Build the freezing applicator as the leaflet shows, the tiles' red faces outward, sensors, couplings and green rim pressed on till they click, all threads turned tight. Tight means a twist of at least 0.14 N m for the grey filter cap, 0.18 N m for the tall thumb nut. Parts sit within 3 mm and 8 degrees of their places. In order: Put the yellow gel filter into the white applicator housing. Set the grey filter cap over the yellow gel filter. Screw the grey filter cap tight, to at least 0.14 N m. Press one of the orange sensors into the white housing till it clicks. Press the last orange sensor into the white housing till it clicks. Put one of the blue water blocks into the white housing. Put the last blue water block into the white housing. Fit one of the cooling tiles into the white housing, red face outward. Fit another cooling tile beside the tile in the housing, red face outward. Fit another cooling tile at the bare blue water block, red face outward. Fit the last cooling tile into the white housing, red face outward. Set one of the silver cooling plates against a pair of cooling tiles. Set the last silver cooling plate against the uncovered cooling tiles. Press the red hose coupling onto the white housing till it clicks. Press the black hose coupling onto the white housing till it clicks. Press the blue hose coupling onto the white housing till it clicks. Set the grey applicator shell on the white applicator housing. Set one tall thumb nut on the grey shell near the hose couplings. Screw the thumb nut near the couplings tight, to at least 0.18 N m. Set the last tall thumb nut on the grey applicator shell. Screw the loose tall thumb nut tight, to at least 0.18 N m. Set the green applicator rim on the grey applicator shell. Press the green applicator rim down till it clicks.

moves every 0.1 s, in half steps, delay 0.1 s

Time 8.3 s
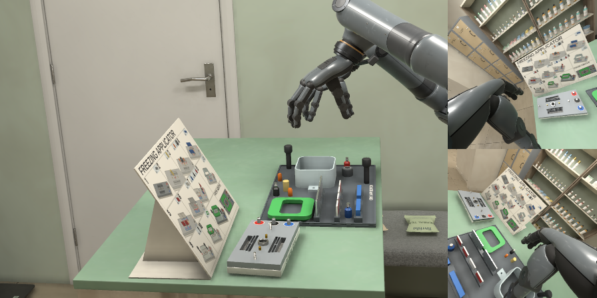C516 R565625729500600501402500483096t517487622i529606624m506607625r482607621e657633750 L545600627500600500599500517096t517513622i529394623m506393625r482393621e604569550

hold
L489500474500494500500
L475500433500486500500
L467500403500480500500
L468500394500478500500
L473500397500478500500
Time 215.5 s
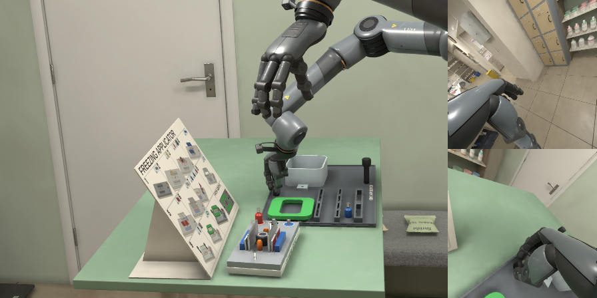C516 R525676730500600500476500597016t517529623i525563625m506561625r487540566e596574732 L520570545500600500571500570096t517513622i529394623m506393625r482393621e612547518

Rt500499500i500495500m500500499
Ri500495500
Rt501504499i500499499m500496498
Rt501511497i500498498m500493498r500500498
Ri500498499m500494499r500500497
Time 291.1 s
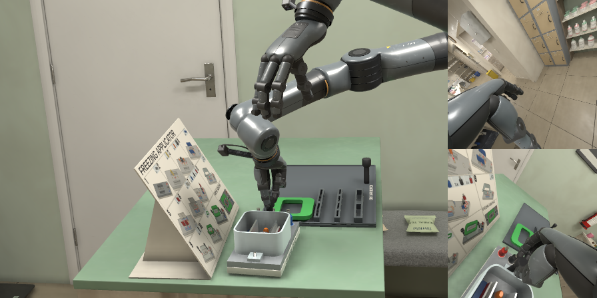C516 R516656656499600501531499595016t515531623i525563624m506564624r486543556e578586680 L520570545500600500571500570096t517513622i529394623m506393625r482393621e612547518

R499502503500540500500
R501502502500530500500
R501502502
hold
Rt512541479
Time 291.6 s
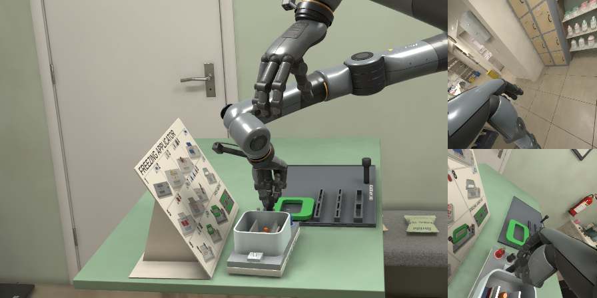C516 R516656656500600501549499587016t514531623i525562624m506564624r486543556e579587674 L520570545500600500571500570096t517513622i529394623m506393625r482393621e612547518

Rt509532486i499484494m500482492
R501500502t503512497i500495499m500494498
R501498502t500499500i500501500m500501500
R500498500500496500500t500499500i500501500m500501500
R500498500500484500500t500499500i500502500m500502500
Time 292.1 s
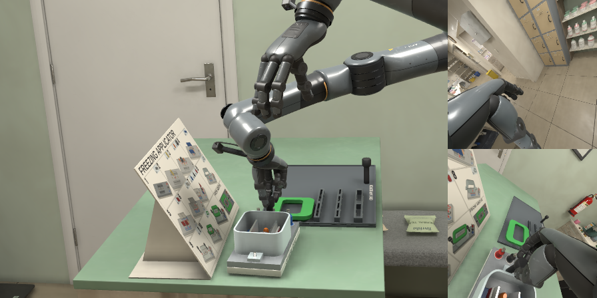C516 R516656656500600501548499588020t514528623i525564624m506565625r486543556e579587674 L520570545500600500571500570096t517513622i529394623m506393625r482393621e612547518

R499496498500448500500t501499500i500502500m500502500e493476552
R499498498500414500500t501495500i501505500m500505500r500499502
R504500500500398500500t502495500i501506500m500504499r500499505e496446586
R504500498499394498500t502497500i500504500r500499505 L502500499
R504500500499392498500i500500501m500499500r500499505e510462589 L500498500
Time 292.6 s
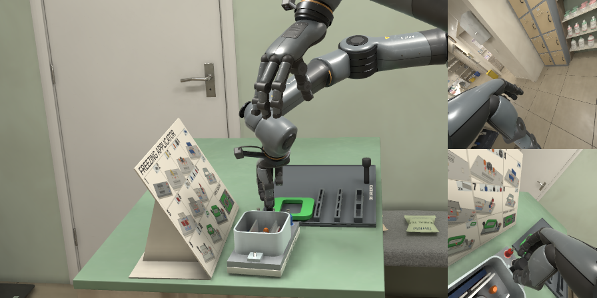C516 R516656656499600501485499599030t516523623i526570624m506571624r487542559e577580689 L520570545500600500571500570096t517513622i529394623m506393625r482393621e612547518

R504500498499390498500t501501500r500499505
R504500498500392500500i500499500r500499505
R504498498500392500500 L501500502
R504498500497392499500
R503498501497398499500
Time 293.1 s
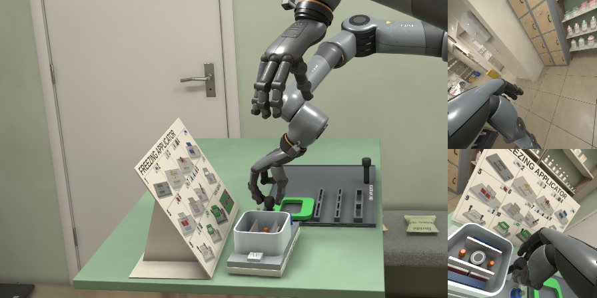C516 R517656656500600501408499538029t517524623i526569625m506569625r487540566e583570711 L520570545500600500571500570096t517513622i529394623m506393625r482393621e612547518

R501498502498432501500
hold
hold
hold
hold
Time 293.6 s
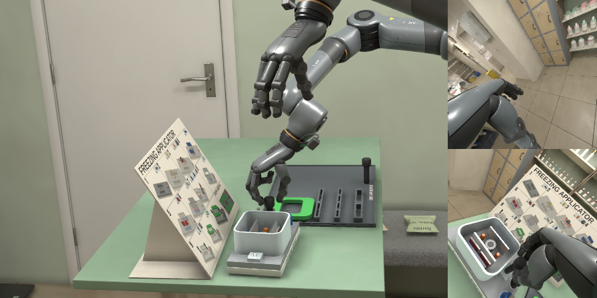C516 R517656656500600501400500499029t517524623i526569624m506569625r487540566e589569722 L520570545500600500571500570096t517513622i529394623m506393625r482393621e612547518

R500500500
Rt500504500i500496500m500495500
hold
R499500498i500496500m500495500
Rt500503500i500495500m500495500
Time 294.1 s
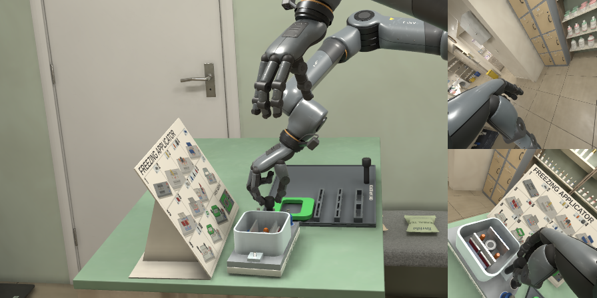C516 R517656656500600500400500499022t517527623i525566625m506566625r487540566e588569722 L520570545500600500571500570096t517513622i529394623m506393625r482393621e612547518

Rt500498500m500500499
Rt500499500i500499500m500499499
Rt502515496i500494498m500492497r500500499
Rt503531489i499486495m500484494r500500497
Rt503531488i499485494m500484493
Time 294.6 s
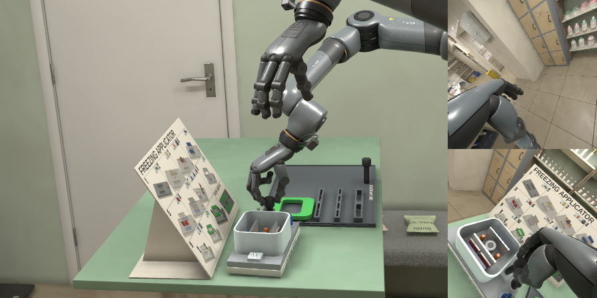C516 R517656656500600500400500499018t517529623i525563624m506563624r487540566e588569721 L520570545500600500571500570096t517513622i529394623m506393625r482393621e612547518

R500500500t504531488i499484494m500483493r500500497
Rt504531487i499484494m500483492r500500497
Rt504532487i499484494m500482492
Rt504533486i499483494r500500497
Rt504534485m500482491
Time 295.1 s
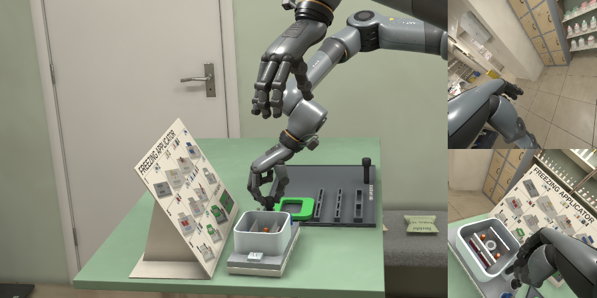C516 R517656656500600500400500499017t517530623i525562624m506563624r487540561e588569721 L520570545500600500571500570096t517513622i529394623m506393625r482393621e612547518

Rt505535484i499482493m500481491r500501497
R500502500500524500500
R500506500500556500500t505536483m500480490r500501498
R500506500500554500500t506539481i498480492m500478489r500501499
R500506500502528499500t509541479i498480491m500477488r500501499
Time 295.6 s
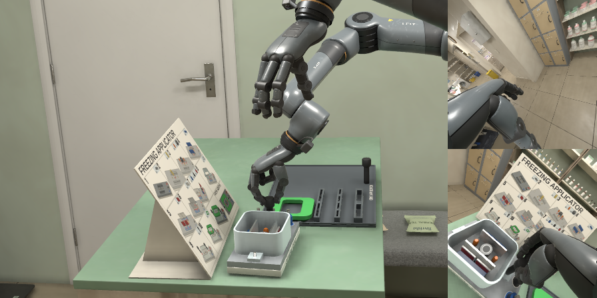C516 R517656655499600500403499523016t512530623i525561624m506564625r487542557e586570718 L521570545500600500571500570096t517513622i529394623m506393625r482393621e612547518

Rt512541480r500501499
R502504504t514541479i499482492
hold
R502506504499516498500
R500506504500536500500
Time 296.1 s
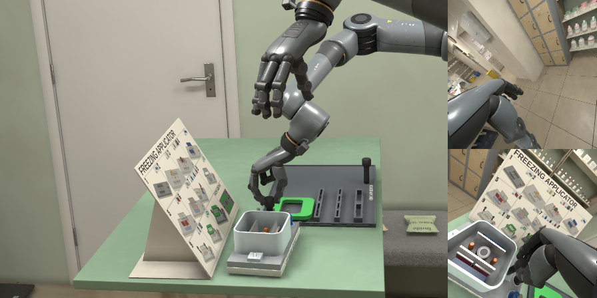C516 R517656655499600500405499531016t511530622i525560624m506564625r486543556e585570716 L520570545500600500571500570096t517513622i529394623m506393625r482393621e612547518

R502504504500534500500
R502504504t516541478m500476487
hold
hold
R502504504499524498500
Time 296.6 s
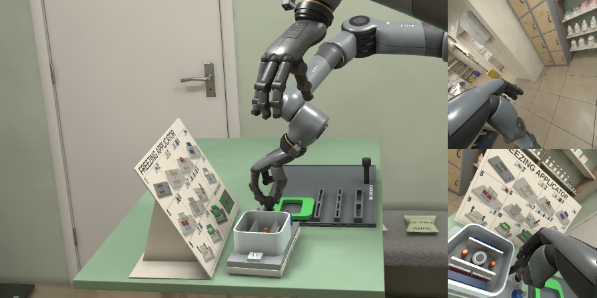C516 R516656655499600500411499546016t511530622i525560624m506564624r486543556e583571712 L520570545500600500571500570096t517513622i529394623m506393625r482393621e612547518

R502504504501542497500
R502504504502532499500t516542478
hold
hold
Rt517542478m500475487
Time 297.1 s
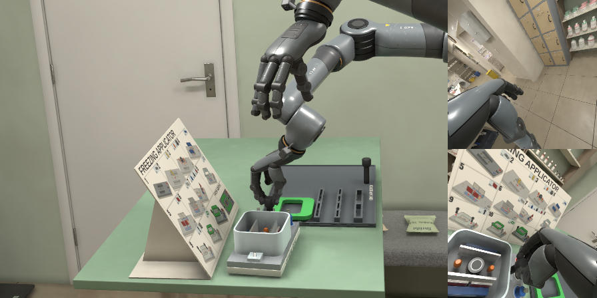C516 R516656655499600501421499561016t512530622i525560624m506564624r486543556e582572708 L520570545500600500571500570096t517513622i529394623m506393625r482393621e612547518

R502504504499508498500
R502504504499526498500
R503504503500540500500
R503504503500530500500
R506504504t506537480i499484493m500475486
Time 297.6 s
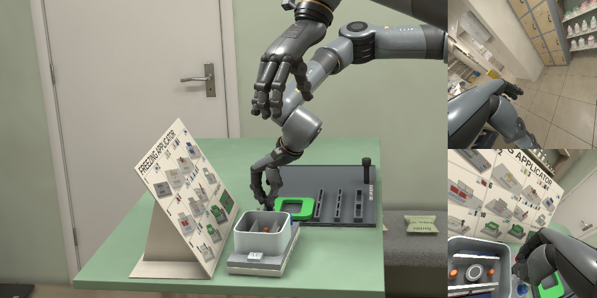C516 R515656655499600501433499574002t527541620i524556622m506563624r486543556e580573705 L520570545500600500571500570096t517513622i529394623m506393625r482393621e612547518

Rt495523487i499483493m500480491
Rt495519489i498480492 L510496498
R509496485t496520488i498479491
Rt498520488i498477491m500487493
Ri498476490m500486492 L502500495
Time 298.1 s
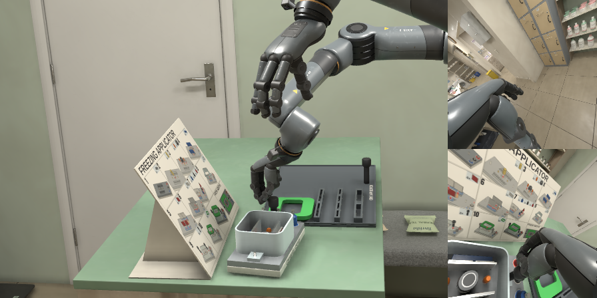C516 R516657657499600501435499576000t524552616i525560624m506551621r486543556e580574704 L520570546500600500571500570096t517513622i529394623m506393625r482393621e612547518

Rt499521487i498475490m500485492 L503500497
R505498487t499519489i498476490m500486493
R507494484t497505498i499487495m500498498r500499503
R507492484t494480505i501505499m500516502r500500506
Rt494467506i501515499m500519502r500498509
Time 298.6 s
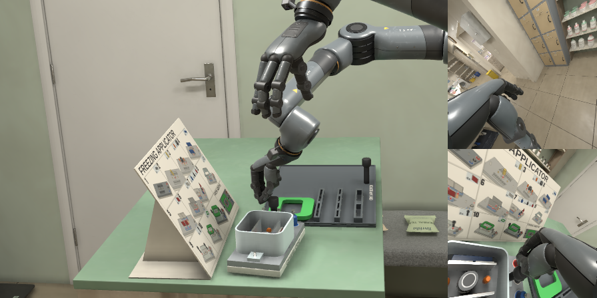C516 R516656657499600501435499576000t523552618i525560625m506552622r487542558e580574704 L520570546500600500571500570096t517513622i529394623m506393625r482393621e612547518

R505498491i501514500m500522502r500498507
Rt493465505m500513501 L501498502
R510502504t493474501r500500502
R503498507500502500500t498492500r500500501 L500496506
R500494504t501503500
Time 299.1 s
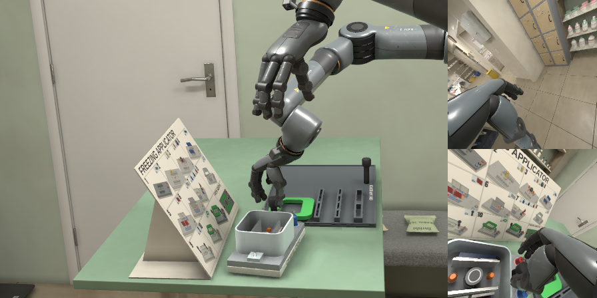C516 R517656655499600501435499576046t515512623i526574625m506575624r487540567e580574703 L521570545500600500571500570096t517513622i529394623m506393625r482393621e613547518

R498478501 L498502501
R503464503t501505500
R518462517500504500500 L503500497
R535468538500512500500
R552480559500520500500
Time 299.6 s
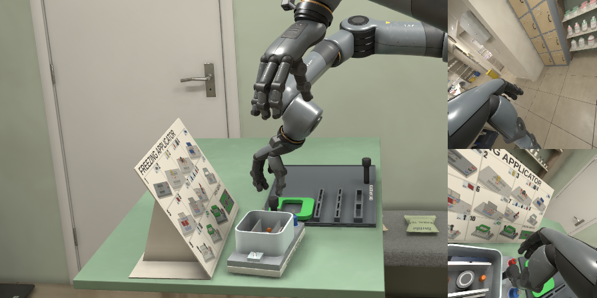C516 R519649659499600501438499578041t517518623i526575625m506575624r487540567e581570707 L520570545500600500571500570096t517513622i529394623m506393625r482393621e612547518

R563490576500524500500
R568496582499526498500
R570500582499526498500
R572502581501528497500
R572500581502528499500
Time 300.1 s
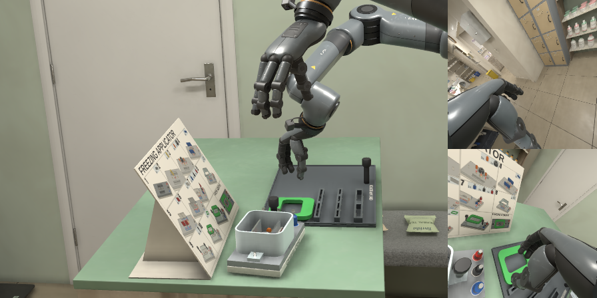C516 R536647679499600500457500590040t517518623i526575625m506575624r487540567e590565723 L520570545500600500571500570096t517513622i529394623m506393625r482393621e612547518

R569500580502526499500
R569500580501526497500
R570502582499526498500
R570502582499526498500
R573500583501528497500
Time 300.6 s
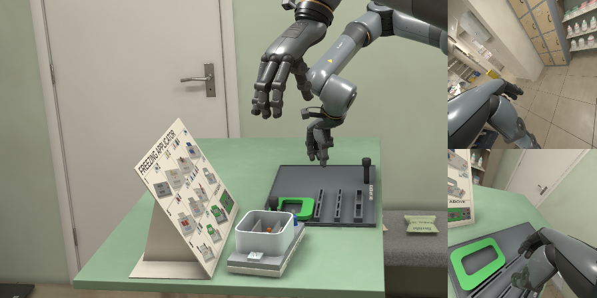C516 R555647700499600500480500598040t517518623i526575625m506575624r487540567e605563739 L520570545500600500571500570096t517513622i529394623m506393625r482393621e612547518

R572500581502528499500
R569500580502526499500
R570500582499526498500
R569502580499526498500
R569504580502526499500
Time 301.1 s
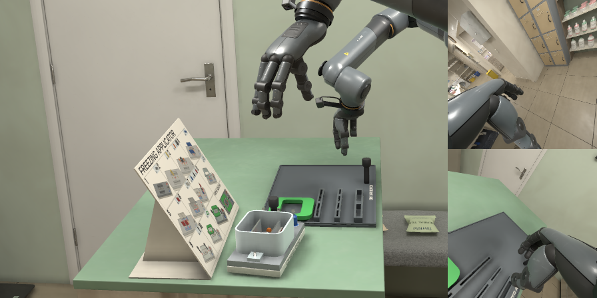C516 R574647722499600500505500600040t517518623i526575625m506575624r487540567e627559750 L520570545500600500571500570096t517513622i529394623m506393625r482393621e612547518

R567510579502526499500
R562518572500524500500
R552528559500520500500
R540534544502514499500
R521536524502508499500
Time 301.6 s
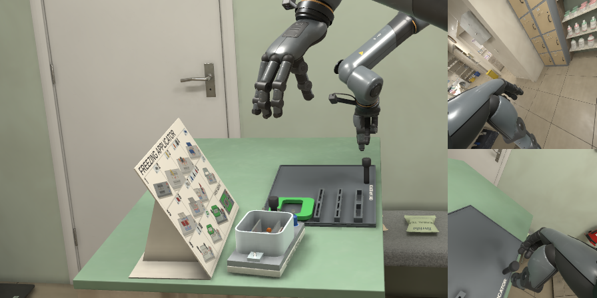C516 R590652741499600500526500597040t517518623i526575625m506575624r487540567e647557753 L521570545500600500571500570096t517513622i529394623m506393625r482393621e612547518

R508532510
R501518502
R500506500
hold
hold
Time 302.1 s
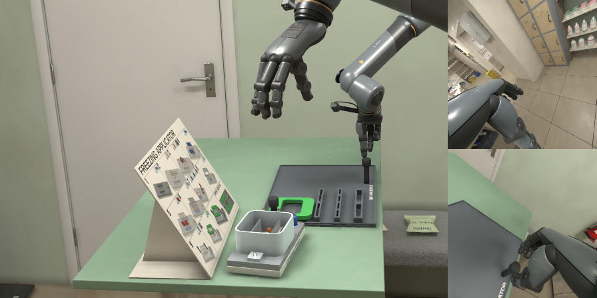C516 R592657743500600501528499596040t517518623i526575625m506575624r487540567e647558753 L520570545500600500571500570096t517513622i529394623m506393625r482393621e612547518

R500500500
hold
hold
R500518500
R502534499
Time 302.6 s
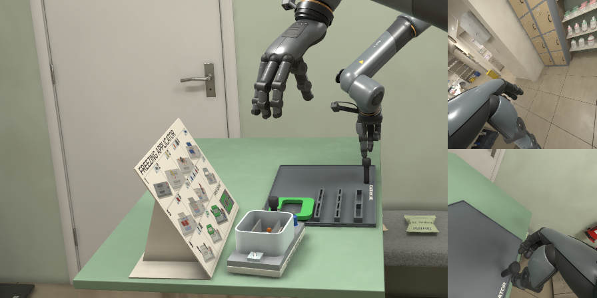C516 R592658743500600501528499596040t517518623i526575625m506575624r487540567e646558753 L520570545500600500571500570096t517513622i529394623m506393625r482393621e612547518

R500534500
R500526500
R500514500
hold
hold
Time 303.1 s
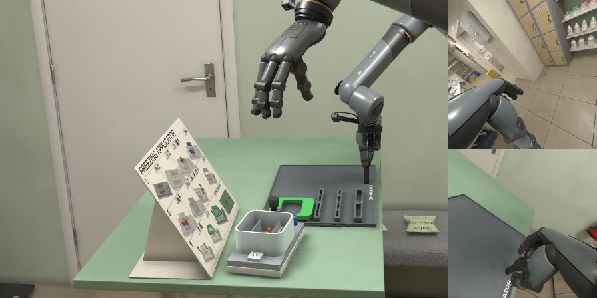C516 R592664743500600501528499596040t517518623i526575625m506575624r487540567e642560754 L520570545500600500571500570096t517513622i529394623m506393625r482393621e612547518

hold
R500500500
hold
hold
R500500500
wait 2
Rt500504500i500495500m500496500
hold
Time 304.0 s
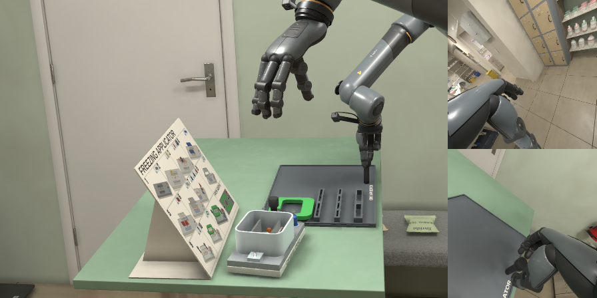C516 R592664743500600501528499596040t517518623i526574625m506575624r487540567e642560754 L520570545500600500571500570096t517513622i529394623m506393625r482393621e612547518

Ri499495500m500496501
Rt500503500i499495500m500496500
R500500500t500503500i499495500m500495500
Rt500503501i499494500m500495500
Rt500503500i499494500m500495500
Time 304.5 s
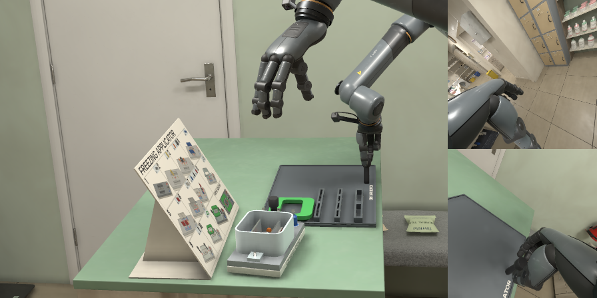C516 R592664743500600501528499596027t517524623i525566625m506568625r487540567e642560754 L520570545500600500571500570096t517513622i529394623m506393625r482393621e612547518

Rt500504500i499494500m500495500
Rt500505500i499494500m500495500
Rt500501500i500498500m500499500
Rt501508498i500496498m500497498r500500499
Rt501516496i499493497m500494497r500500497
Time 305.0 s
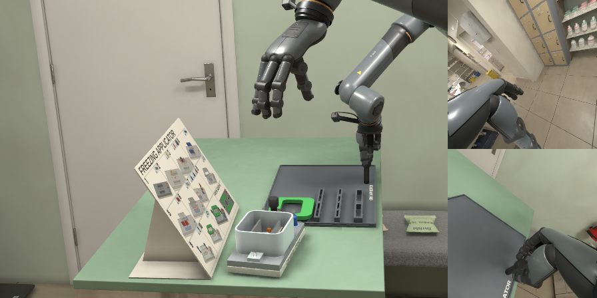C516 R592664743500600501528499596020t517525624i525560625m506563625r487540567e642560754 L520570545500600500571500570096t517513622i529394623m506393625r482393621e612547518

Rt502521494i499490496m500492496
Rt502519494r500500497
Rt502520494i499489496m500490496r500500497
Rr500500497
Rr500500497
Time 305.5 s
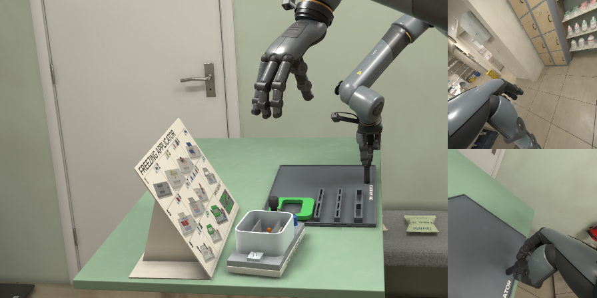C516 R592664743500600501528499596017t517528623i525560625m506563624r487540562e642560754 L520570545500600500571500570096t517513622i529394623m506393625r482393621e612547518

hold
Rr500501497
R500488500
R500466500
R500440500r500501498
R502418499
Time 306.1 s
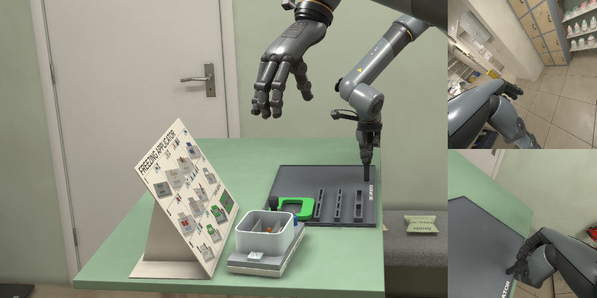C516 R592661743499600501528499596017t517528623i525560625m506563624r487541558e644559754 L520570545500600500571500570096t517513622i529394623m506393625r482393621e612547518

R498400496
R497394493499498498500
R489396485499492498500e545494494
R480400473500484500500
R470414458500478500500
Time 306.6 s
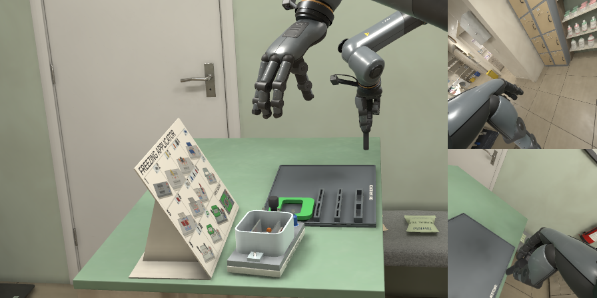C516 R591636741500600501525499597017t516528623i525560625m506563624r487542556e658554752 L521570545500600500571500570096t517513622i529394623m506393625r482393621e612547518

R461434442499470498500
R453458433499464498500
R452480429500462500500
R452494429500464500500
R452498431498464501500
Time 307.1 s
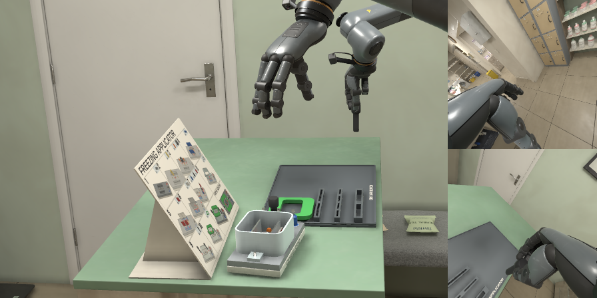C516 R581620726500600501497499600017t516528623i525560625m506563624r487542556e651553752 L520570545500600500571500570096t517513622i529394623m506393625r482393621e612547518

R455500432498464501500
R455500432500462500500
R455500432500462500500
R452498431498464501500e442494485
R452500431498464501500e442492480
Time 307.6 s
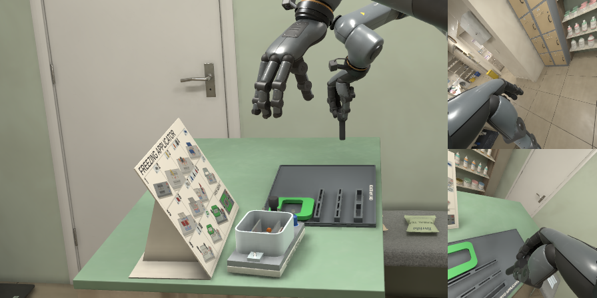C516 R568620708500600501464499593017t516528623i525560625m506563624r487542556e633554750 L520570545500600500571500570096t517513622i529394623m506393625r482393621e612547518

R454500430498464501500
R455500432498464501500
R455498432499462503500
R455500432499462503500
R455500432500464500500
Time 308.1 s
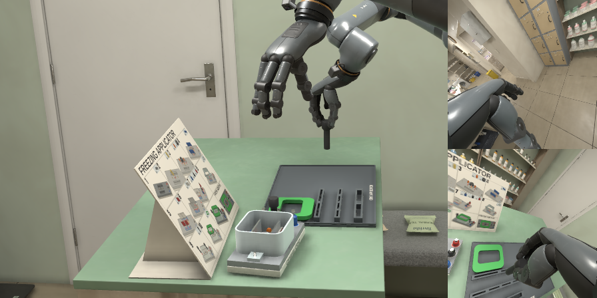C516 R555620689500600500434500575017t516528623i525560625m506563624r487542556e617553744 L520570545500600500571500570096t517513622i529394623m506393625r482393621e612547518

R455500432500464500500
R453500433499464503500
R453500433499462503500
R455500432498462501500
R455500432498464501500
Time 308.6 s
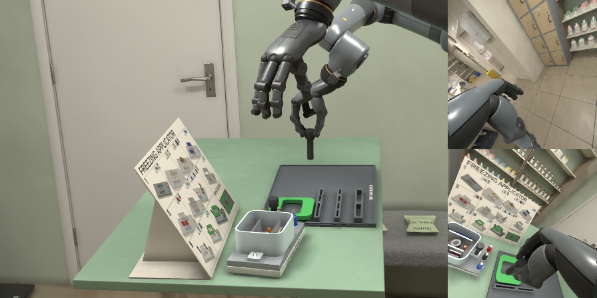C516 R543620670500600501413500549017t516528623i525560625m506563624r487542556e605554736 L520570545500600500571500570096t517513622i529394623m506393625r482393621e612547518

R455500432498464501500e465502467
R453500433498464501500
R453498433498464501500
R455500432498464501500
R453500433499462503500
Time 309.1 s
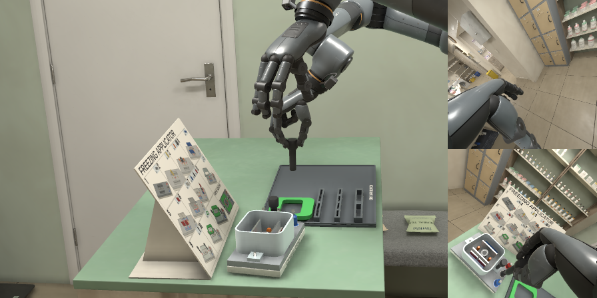C516 R530620652501600500401501517017t516528623i525560625m506563624r487542556e595556726 L520570545500600500571500570096t517513622i529394623m506393625r482393621e612547518

R454500435499462503500t503520494r500501500
R453500433498464501500
R454502435498464501500
R453508433498464501500
R454524435498464501500
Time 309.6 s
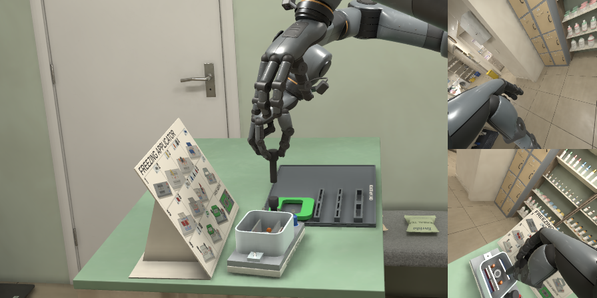C516 R518620633501600500402501482017t517528623i525560625m506563624r486543556e586561715 L520570545500600500571500570096t517513622i529394623m506393625r482393621e612547518

R456546436499466503500
R463568446499470503500
R471588462498478501500
R482592477498486501500
R492584490
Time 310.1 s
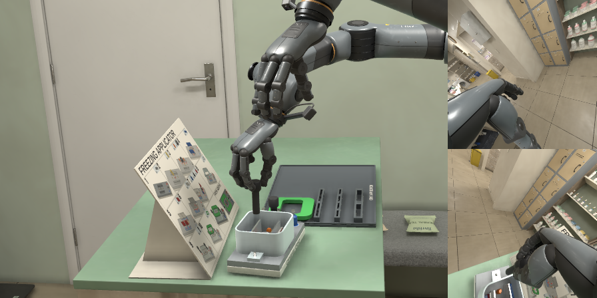C516 R507634617501600501411501454017t517528623i525560625m506563624r486543556e579574700 L520570545500600500571500570096t517513622i529394623m506393625r482393621e612547518

R497568499
R501552502
R501534502498500501500
R500516500
hold
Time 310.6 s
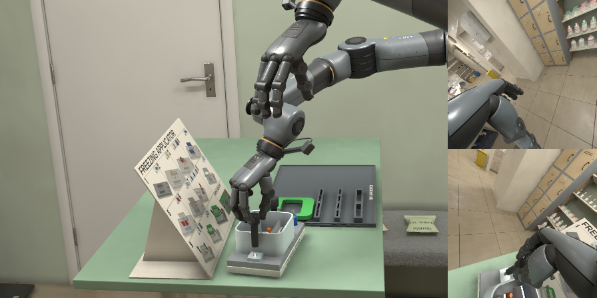C516 R506651616500600500412500452017t517528623i525560625m506563624r486543556e579582697 L520570545500600500571500570096t517513622i529394623m506393625r482393621e612547518

R501500502
R501500502
hold
hold
R500504500
R500510500503500501500
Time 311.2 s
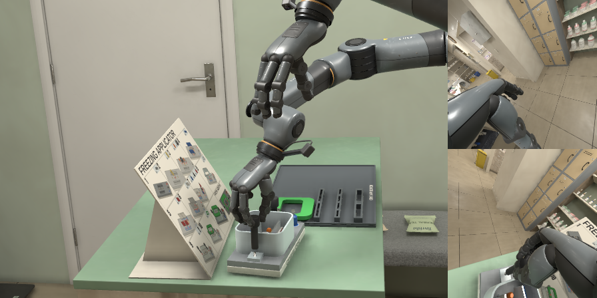C516 R506651616500600499412500452017t517528623i525560625m506563624r486543556e579583697 L520570545500600500571500570096t517513622i529394623m506393625r482393621e612547518

R498514501
R496514500
R496510502
hold
hold
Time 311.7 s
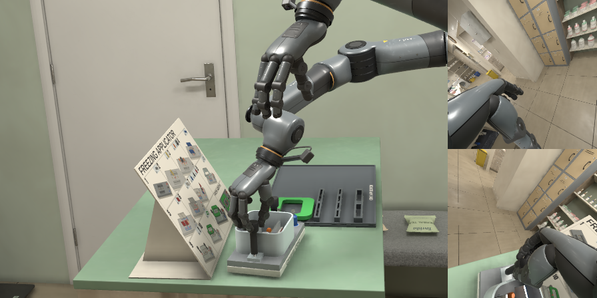C516 R505655616500600501412500452017t517528623i525560625m506563624r486543556e579584696 L520570545500600500571500570096t517513622i529394623m506393625r482393621e612547518

hold
hold
R502502499
R502506499500506500500
R502506499500536500500e496500484
R499502503500570500500
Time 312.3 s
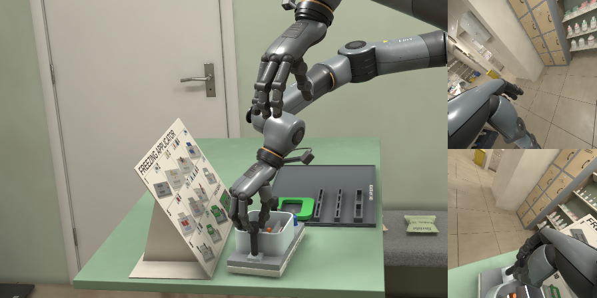C516 R505655616500600500410500456017t517528623i525560625m506563624r486543556e579584696 L520570545500600500571500570096t517513622i529394623m506393625r482393621e612547518

R498504501500596500500
R496504502502608499500
R496502502502614499500
R496502502503610501500
R499498503503578501500
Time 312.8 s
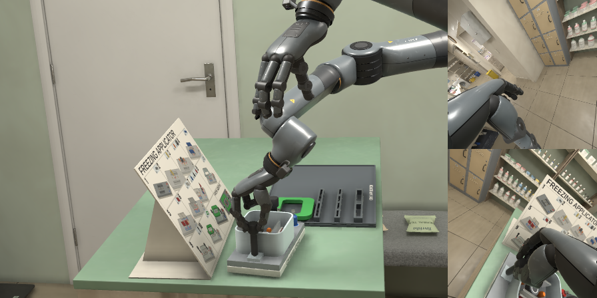C516 R504655616500600499411501545017t517528623i525560625m506563624r486543556e577582678 L521570545500600500571500570096t517513622i529394623m506393625r482393621e612547518

R501492502503534501500
hold
R501492502
hold
hold
